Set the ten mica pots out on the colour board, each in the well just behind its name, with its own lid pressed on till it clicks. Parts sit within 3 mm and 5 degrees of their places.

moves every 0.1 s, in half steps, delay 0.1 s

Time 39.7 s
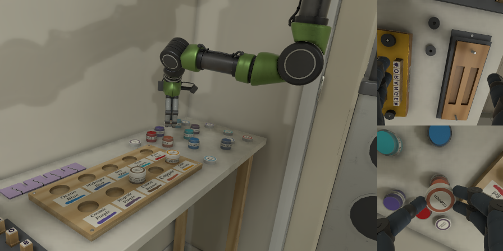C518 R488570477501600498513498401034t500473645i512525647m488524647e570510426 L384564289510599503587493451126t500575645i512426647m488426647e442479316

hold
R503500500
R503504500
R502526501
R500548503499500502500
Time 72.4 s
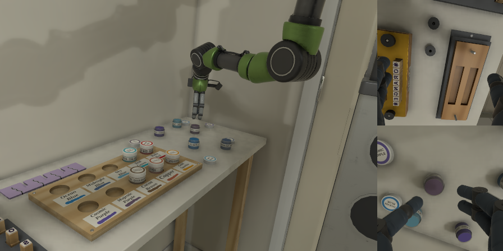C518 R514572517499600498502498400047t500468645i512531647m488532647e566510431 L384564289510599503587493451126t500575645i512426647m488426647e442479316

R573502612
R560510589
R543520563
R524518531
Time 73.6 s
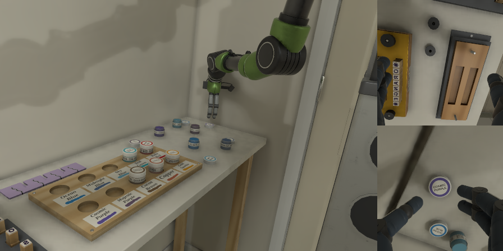C518 R529579540500600498504498400047t500468645i512531647m488532647e562508445 L384564289510599503587493451126t500575645i512426647m488426647e442479316

R503550500
R503530500
R503514500
hold
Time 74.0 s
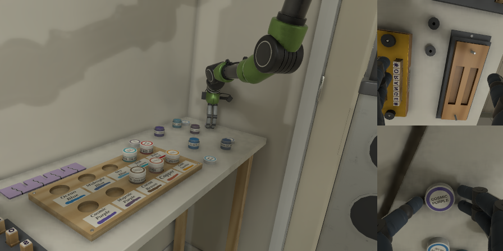C518 R529588540500600498504498400047t500468645i512531647m488532647e561507447 L384564289510599503587493451126t500575645i512426647m488426647e442479316

Rt500499500
hold
hold
Rt500504500i500495500m500495500
R501504498
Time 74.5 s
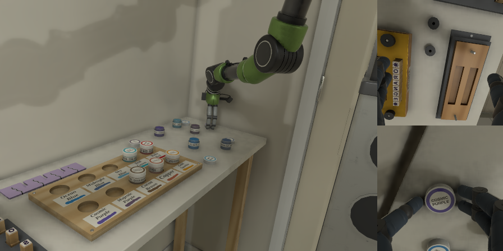C518 R529589540500600499504499400046t500468645i512531647m488532647e561507447 L384564289510599503587493451126t500575645i512426647m488426647e442479316

Rt500504500i500495500m500495500
R502502497t500505500i500495500m500495500
Ri500495500m500495500
R502498497t500504500i500495500m500495500
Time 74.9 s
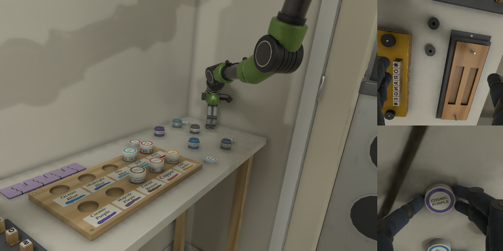C518 R529589540500600499504499400040t500470645i512526647m488527647e561507447 L384564289510599503587493451126t500575645i512426647m488426647e442479316

R502492497t500502500i500498500m500499500
R502480497499498502500t500506499i500496499m500496499
R495452494t500510497i500493497m500493497
R484428485t500512496i500492497m500492497
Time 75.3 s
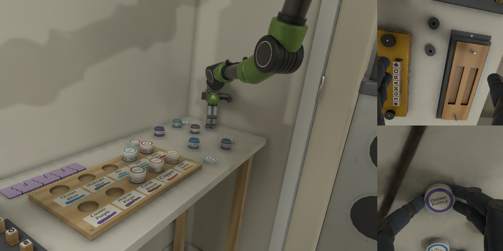C518 R529588540500600498504498400036t500471646i512524647m488524647e561507446 L384564289510599503587493451126t500575645i512426647m488426647e442479316

R459416468500500500500t500512497i500491498m500491498
R433418449i500490498m500491498
R413432433
R402450425i500490497
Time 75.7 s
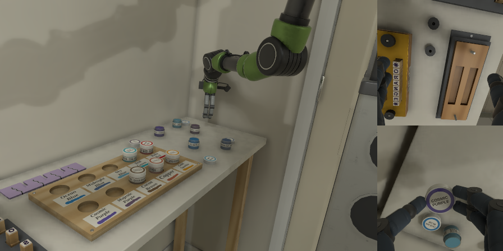C518 R523575535499600499505499400034t500473645i512524647m488524647e562508442 L385564289510599503587493451126t500575645i512426647m488426647e442479316

R396466423
R394478419
R394488419
R392494417
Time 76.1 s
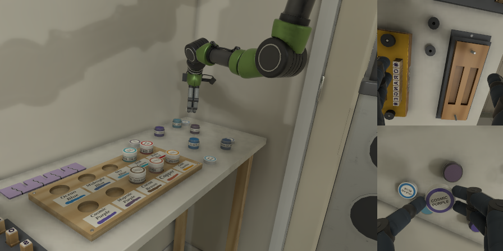C518 R505568522500600499504499400034t500473645i512524647m488524647e560509438 L384564289510599503587493451126t500575645i512426647m488426647e442479316

R392498417
R395502420
R416510436
R443520456
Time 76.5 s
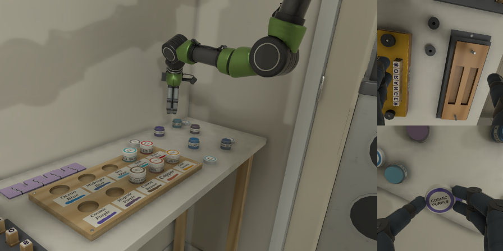C518 R486567507500600499504499400034t500473645i512524647m488524647e555508437 L384564289510599503587493451126t500575645i512426647m488426647e442479316

R471518478
R489510491
hold
R503498500500500500500
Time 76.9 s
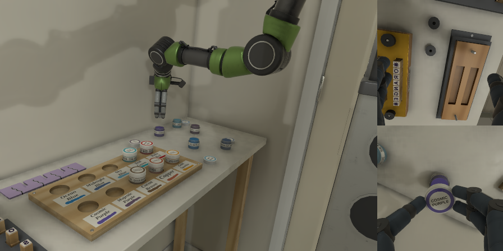C518 R478570501500600499504499400034t500473645i512524647m488524647e552508438 L384564289510599503587493451126t500575645i512426647m488426647e442479316

hold
hold
R502524501
R503548502
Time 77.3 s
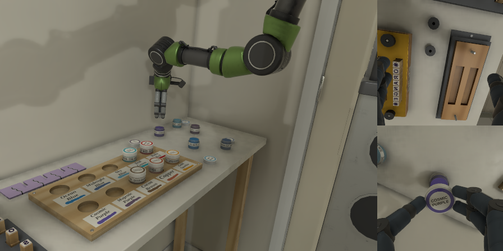C518 R478570501500600499504499400034t500473645i512524647m488524647e552508438 L384564289510599503587493451126t500575645i512426647m488426647e442479316

R503562502
R503556502
R502544501
R503532500
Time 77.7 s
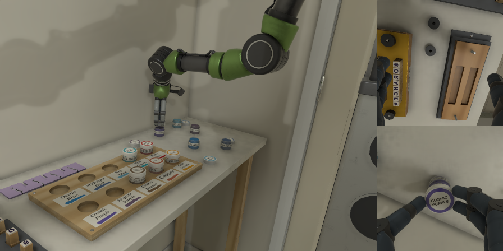C518 R478578501500600498504498400034t500473645i512524647m488524647e550507438 L384564289510599503587493451126t500575645i512426647m488426647e442479316

R503518500
hold
hold
hold
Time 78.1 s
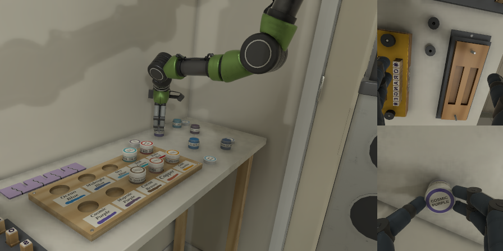C518 R478583501500600499504499400034t500473645i512524647m488524647e550507439 L384564289510599503587493451126t500575645i512426647m488426647e442479316

hold
R504506501t500521493i500483495m500483495
R504508501t500534484i500472489m500472489
R504514501t500541478i500466485m500467485
R506518499i500465484m500467485
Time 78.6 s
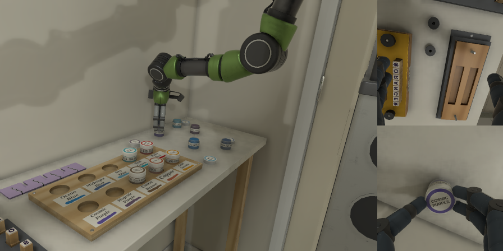C518 R478583502499600499504499400032t500474644i512524646m488523646e550507439 L384564289510599503587493451126t500575645i512426647m488426647e442479316

R504522498t500539479
R504524498t500538480
hold
hold
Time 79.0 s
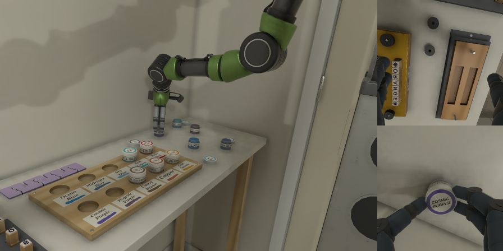C518 R478584502499600499504499400031t500475644i512524646m488523646e549507440 L385564289510599503587493451126t500575645i512426647m488426647e442479316

R504520498t500538479i500466485
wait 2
R507508498t500534484i500470488m500471488
R505496496t500530487i500474490m500475490
R505476494t500527490i500476492m500477492
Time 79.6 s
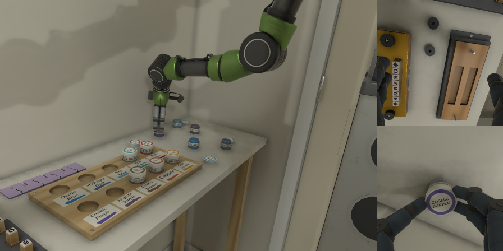C518 R478584502499600498504498400032t500475643i512524646m488523646e549507440 L385564289510599503587493451126t500575645i512426647m488426647e442479316

R501454486t500525491i500478493m500479493
R494434458t500524491i500479493m500480493
R490428424t500523492m500481493
R482442395t500522493i500480494m500481494
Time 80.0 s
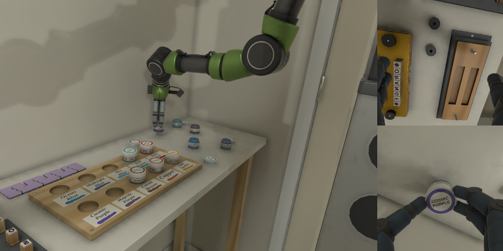C518 R477577498500600499504499400032t500474644i512524647m488523646e551508437 L384564289510599503587493451126t500575645i512426647m488426647e442479316

R478464380t500521493i500481494m500482494
R476482373
R474494372t500520494i500482495m500483495
R474498372
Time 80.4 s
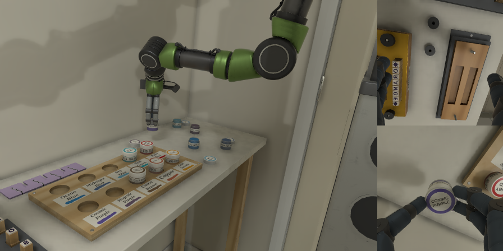C518 R473570477500600499504499400033t500474644i512524647m488523646e555509432 L384564289510599503587493451126t500575645i512426647m488426647e442479316

R477500372
R476498371t500521493i500482494
R476498371
R474498369
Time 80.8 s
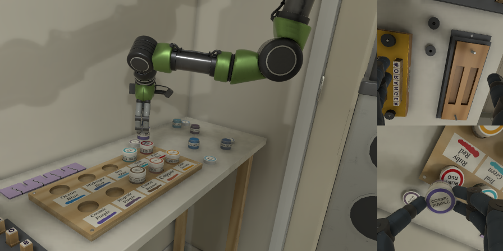C518 R469570455500600499504499400033t500474644i512524647m488523647e556509428 L384564289510599503587493451126t500575645i512426647m488426647e442479316

R476500371
R476500371
R476500371
R476498371
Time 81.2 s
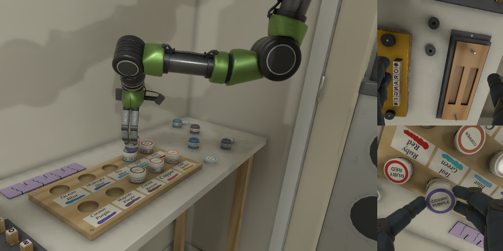C518 R465570435500600499504499400033t500474644i512524647m488523647e552508424 L384564289510599503587493451126t500575645i512426647m488426647e442479316

R476498371
R476498371
R474498369
R476498371
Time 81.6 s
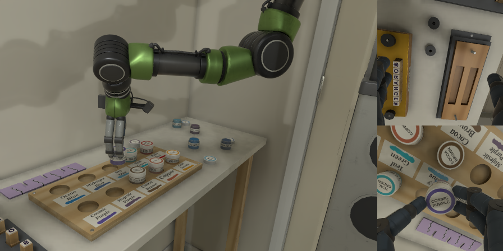C518 R460570410500600499504499400033t500474644i512524647m488523647e545506419 L384564289510599503587493451126t500575645i512426647m488426647e442479316

R476500371
R477504372
R478512377
R485524408
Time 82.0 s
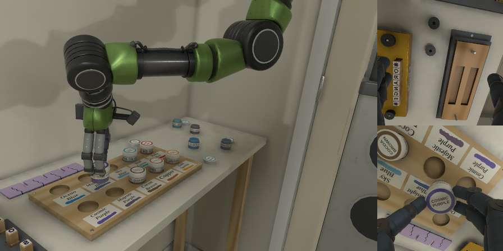C518 R456571390500600499504499400033t500474644i512524647m488523647e535502409 L384564289510599503587493451126t500575645i512426647m488426647e442479316

R491534443
R498528476
R500514493497500500500
hold
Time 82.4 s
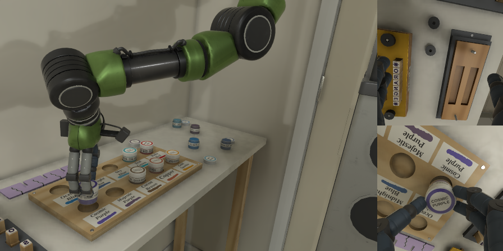C518 R453576377500600499504499400033t500474644i512524647m488523647e527496401 L384564289510599503587493451126t500575645i512426647m488426647e443479316

hold
hold
R503506500
R503516500
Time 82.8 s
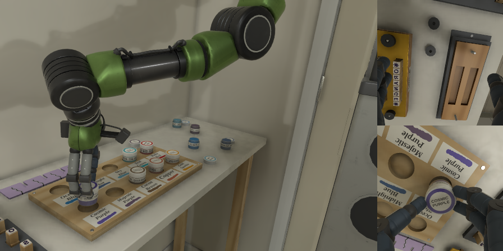C518 R453577377500600498504498400033t500474644i512524647m488523647e527496401 L384564289510599503587493451126t500575645i512426647m488426647e443479316

R503526500
R503530500
R504522501
R504512501
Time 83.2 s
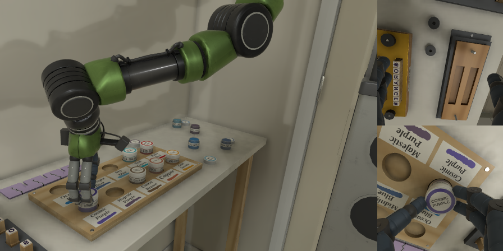C518 R453581377500600498504498400033t500474644i512524647m488523647e525495401 L384564289510599503587493451126t500575645i512426647m488426647e443479316

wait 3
R503500502t500511497i500491498m500492498
R503498502t500499500i500499500m500499500
R503496502t500498500i500501500m500501500
R503492502t500497500i500502500m500502500
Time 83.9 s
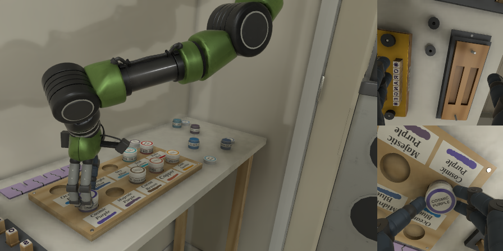C518 R453582377500600498504498400035t500473644i512525647m488525647e525495400 L384564289510599503587493451126t500575645i512426647m488426647e442479316

R505472504500502500500t500497500i500504500m500504500
R510450510500504500500t500496501i500506500m500507500
R530444536500508500500
R553452566500514500500t500498501m500503500
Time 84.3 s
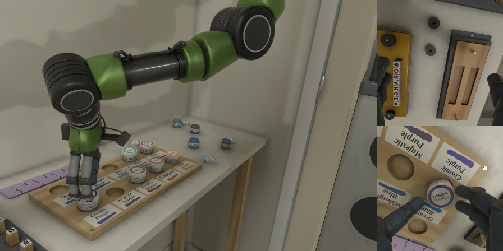C518 R454576378500600498503498400044t500469645i512530647m488530647e527496401 L384564289510599503587493451126t500575645i512426647m488426647e443479316

R573472592500518500500
R582486603500522500500
R585496606500522500500
R585498606501524498500
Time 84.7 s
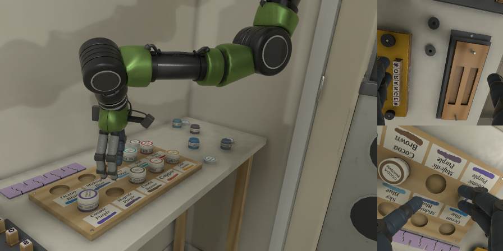C518 R465572393499600498492498400047t500467646i512532647m488531647e540504412 L384564289510599503587493451126t500575645i512426647m488426647e443479316

R584500604501524498500
R584500604501526498500
R584500604500526500500
R584500604502526501500
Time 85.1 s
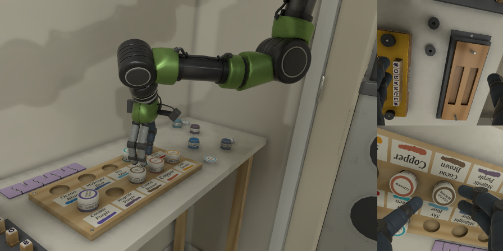C518 R478572409500600498480498402047t500467646i512532647m488531647e556509421 L384564289510599503587493451126t500575645i512426647m488426647e442479316

R584500604503528500500
R583500606503530500500
R583500606501530498500
R584500604501532498500
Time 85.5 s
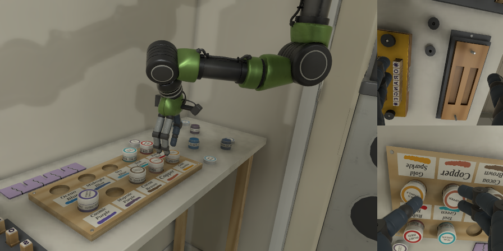C518 R493572429499600498461498408047t500467646i512532647m488531647e571510426 L384564289510599503587493451126t500575645i512426647m488426647e442479316

R584498604500532500500
R584498604502534501500
R584500604503534500500
R584500604503534500500
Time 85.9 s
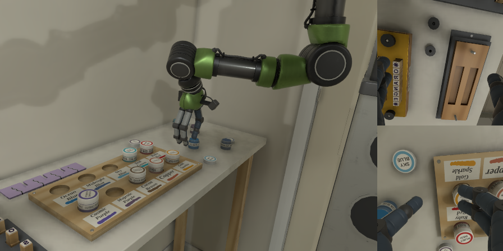C518 R507572447499600498444497417047t500467646i512532647m488531647e582509425 L384564289510599503587493451126t500575645i512426647m488426647e442479316

R582500603501536498500
R581500605501538498500
R581500605501538498500
R583500606503538500500
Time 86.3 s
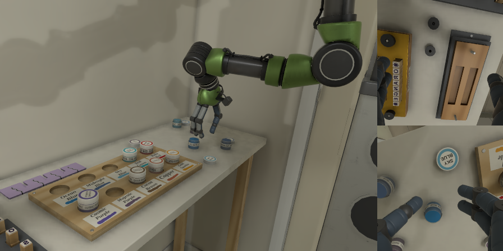C518 R521572465499600498428498431047t500467646i512532647m488531647e587508419 L385564289510599503587493451126t500575645i512426647m488426647e442479316

R583500606503540500500
R584500607503542500500
R583500606501542498500
R579504604501542498500
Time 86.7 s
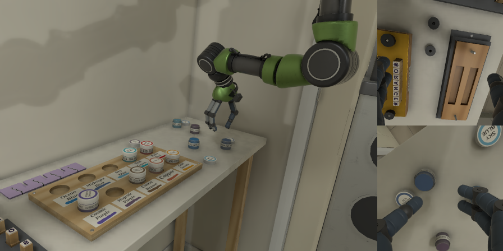C518 R534572483498600498413498450047t500467646i512532647m488531647e582509415 L384564289510599503587493451126t500575645i512426647m488426647e442479316

R564512584501536498500
R547520561501528498500
R526518532
hold
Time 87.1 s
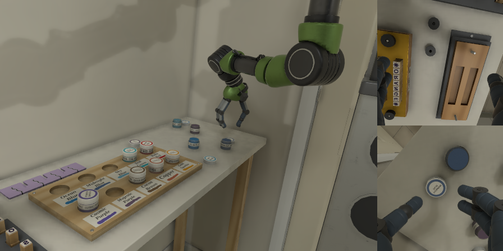C518 R545574497498600499405498469047t500467646i512532647m488531647e574510418 L384564289510599503587493451126t500575645i512426647m488426647e442479316

hold
hold
hold
hold
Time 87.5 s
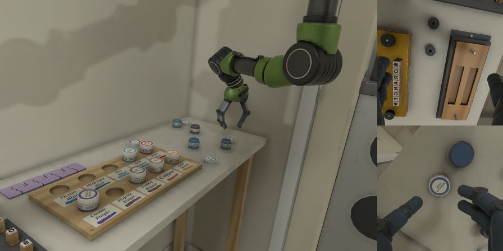C518 R545575498499600499405498470047t500467646i512532647m488531647e574510420 L384564289510599503587493451126t500575645i512426647m488426647e442479316

hold
R502500504
hold
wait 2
R503532500502502501500
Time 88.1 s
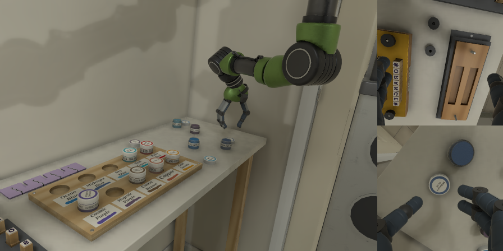C518 R545575498499600499405499470047t500467646i512532647m488531647e573510420 L384564289510599503587493451126t500575645i512426647m488426647e442479316

R503562500
R501578498
R502572501
R503552500
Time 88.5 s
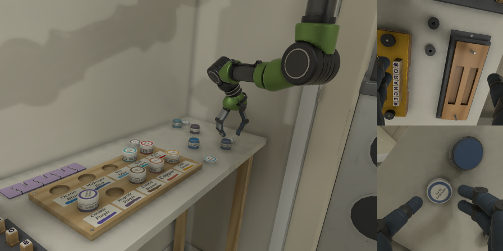C518 R545583498499600500404498471047t500467646i512532647m488531647e573510421 L384564289510599503587493451126t500575645i512426647m488426647e442479316

R503532500
R503514500
hold
R503504500499500502500
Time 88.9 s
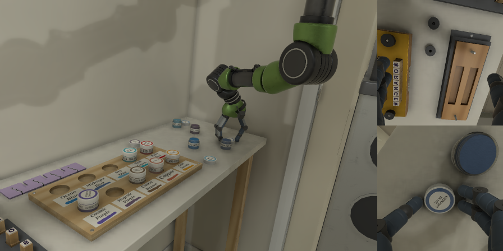C518 R545589498499600500404499471047t500467645i512532647m488531647e572510422 L384564289510599503587493451126t500575645i512426647m488426647e442479316

Ri500499499
hold
Rt500504500i500495499m500495499
Rt500505500i500495500m500494500
R501506498
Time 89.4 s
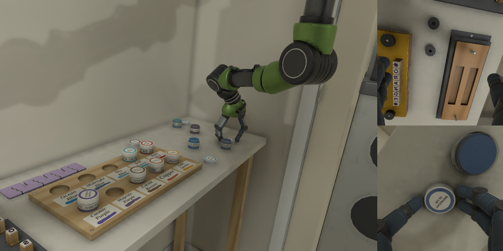C518 R545589498499600500404499471046t500468645i512530646m488531647e572510422 L384564289510599503587493451126t500575645i512426647m488426647e442479316

Rt500505500i500496500m500495500
R501504498t500505500i500496500m500495500
Ri500496500m500495500
R501500498t500501500i500496500m500495500
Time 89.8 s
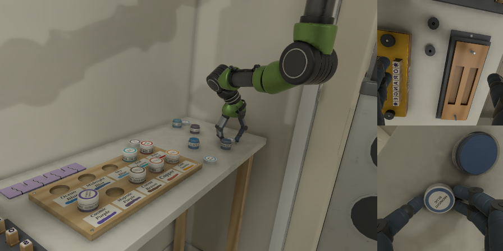C518 R545589498499600500404499471038t500470646i512525646m488524647e572510422 L385564289510599503587493451126t500575645i512426647m488426647e442479316

R501496498t500502500i500499500m500498500
R501486498t500507498i500497499m500496498
R501462498t500511497i500495498m500494497
R500438493t500512497i500493498m500492497
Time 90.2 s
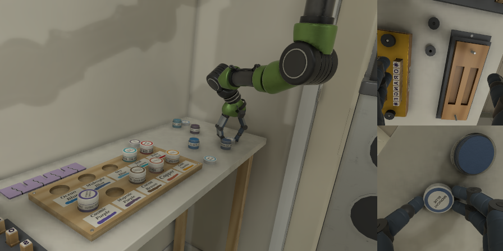C518 R545588498498600500404498471036t500471645i512524646m488523647e572510422 L384564289510599503587493451126t500575645i512426647m488426647e442479316

R496420479i500492498m500491498
R490414464
R481426443
R478446427
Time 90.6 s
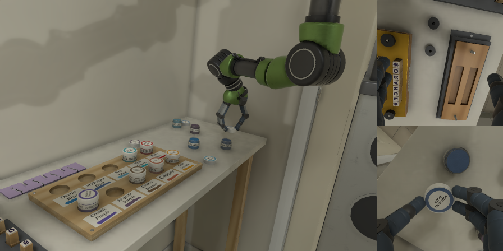C518 R544576495498600500404498471034t500472645i512524646m488523647e575510418 L384564289510599503587493451126t500575645i512426647m488426647e442479316

R478474430
R485494448
R493504470
hold
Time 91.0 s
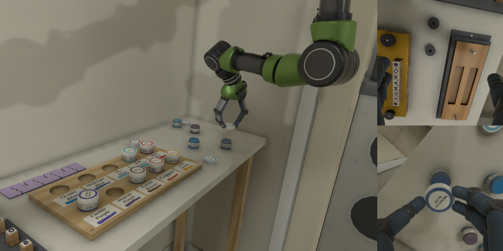C518 R540570484498600500404498471034t500472645i512524646m488523647e581509413 L384564289510599503587493451126t500575645i512426647m488426647e442479316

hold
hold
hold
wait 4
R502526501
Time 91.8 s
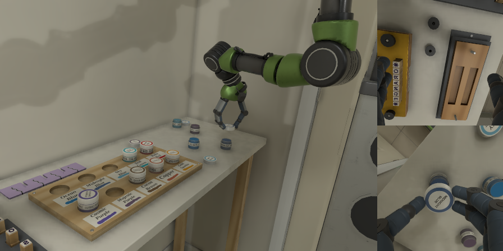C518 R540570482498600500404498471034t500472645i512524646m488523647e581508413 L384564289510599503587493451126t500575645i512426647m488426647e442479316

R503550502
R503562502
R503556502
R502542501
